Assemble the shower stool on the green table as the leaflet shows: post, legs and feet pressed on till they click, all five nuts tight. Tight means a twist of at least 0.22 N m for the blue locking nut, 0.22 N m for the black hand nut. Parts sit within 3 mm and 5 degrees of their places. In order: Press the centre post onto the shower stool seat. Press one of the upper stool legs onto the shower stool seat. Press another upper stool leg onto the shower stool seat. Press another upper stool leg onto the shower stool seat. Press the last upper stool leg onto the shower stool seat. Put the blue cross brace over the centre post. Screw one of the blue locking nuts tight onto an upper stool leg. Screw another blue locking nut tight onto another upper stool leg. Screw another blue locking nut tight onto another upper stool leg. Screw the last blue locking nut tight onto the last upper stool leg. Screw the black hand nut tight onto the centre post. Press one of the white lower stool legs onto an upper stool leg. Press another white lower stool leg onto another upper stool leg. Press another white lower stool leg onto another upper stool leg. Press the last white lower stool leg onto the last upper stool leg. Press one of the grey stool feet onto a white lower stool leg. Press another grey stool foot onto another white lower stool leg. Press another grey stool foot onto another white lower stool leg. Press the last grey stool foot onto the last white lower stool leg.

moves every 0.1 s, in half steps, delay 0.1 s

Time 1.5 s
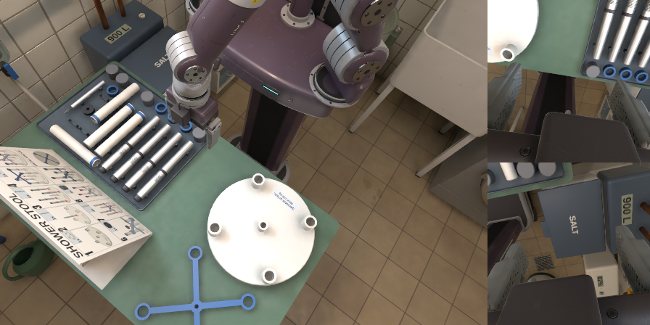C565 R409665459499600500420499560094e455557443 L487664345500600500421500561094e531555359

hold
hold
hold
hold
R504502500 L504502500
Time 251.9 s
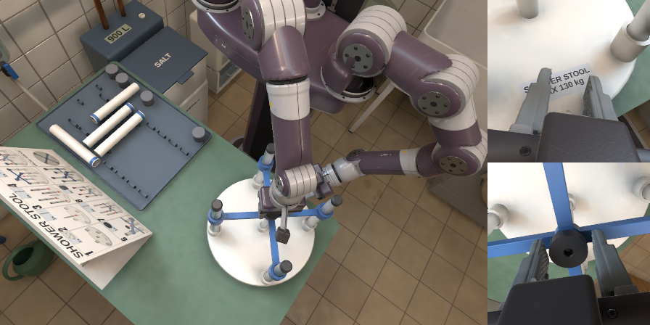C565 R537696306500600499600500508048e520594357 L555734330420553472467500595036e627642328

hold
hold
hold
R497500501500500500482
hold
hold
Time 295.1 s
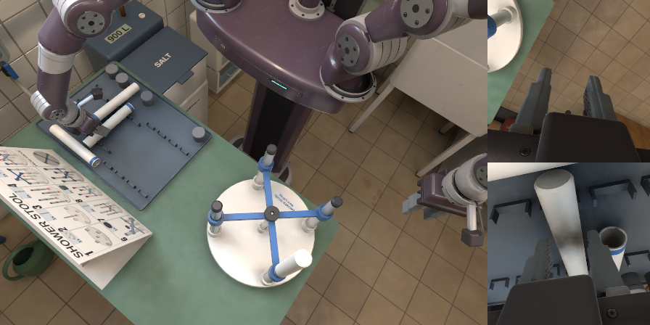C565 R410734382520594527420500560038e432623387 L608663300500600500596500473036e592546332

R501524503
R502512501
hold
hold
hold
R501498503500500500462
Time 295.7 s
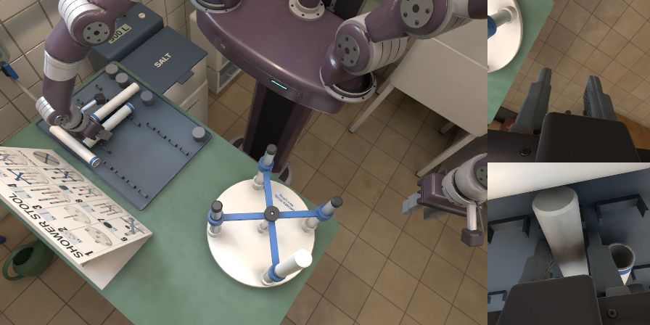C565 R410740382520594527420500560038e432629388 L608663300500600500596500473036e592546332

hold
hold
hold
R499486502
R499466502
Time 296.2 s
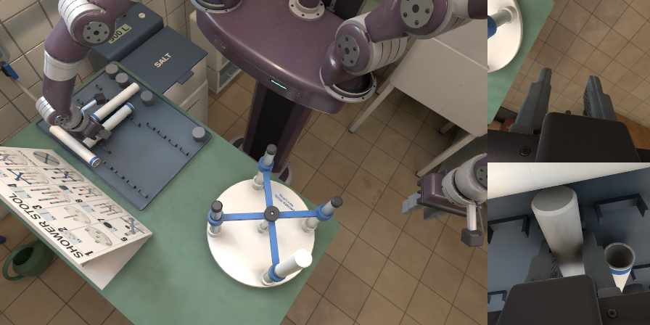C565 R410740382520594527420500560029e432629388 L608663300500600500596500473036e592546332

R500450489497498503500
R505446469496492505500
R507446444493484510500
R511450422488478517500
R516454409485474520500
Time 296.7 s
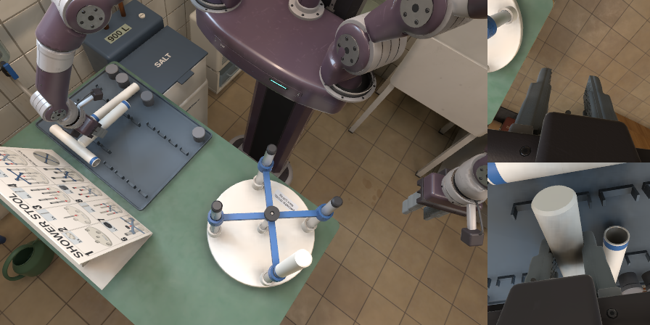C565 R410729376514596525417497555029e434616384 L608663300500600500596500473036e592546332

R521458407483474519500
R525464408480474520500
R531468409477474518500
R537470411476474516500
R540472410475474513500
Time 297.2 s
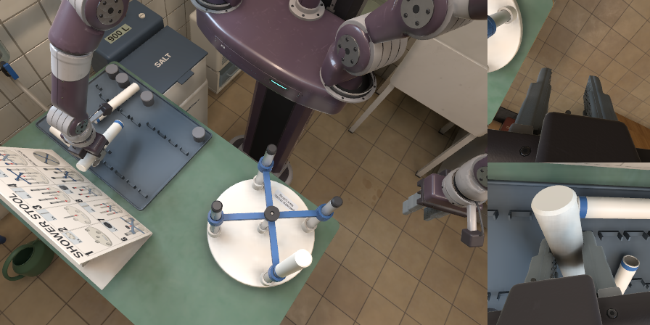C565 R416718351491599510407488535029e447603373 L608663299500600500596500473036e592546332

R544472410473474512500
R549472413472474509500
R553472414471474507500
R554472417471474507500
R557470420471474507500
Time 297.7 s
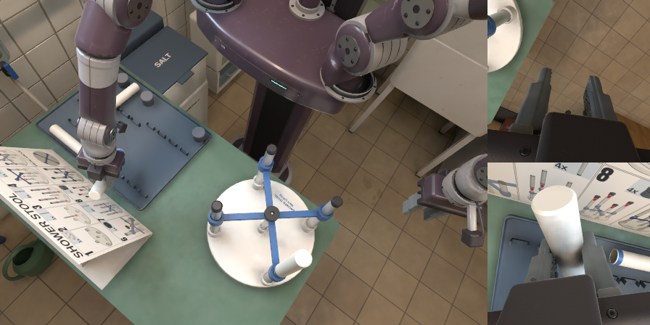C565 R429711327481597483403484515029e459596368 L608663299500600500596500473036e592546332

R559468421471474507500
R564466425470474504500
R566462429470472504500
R569458432472472503500
R572454436472472503500
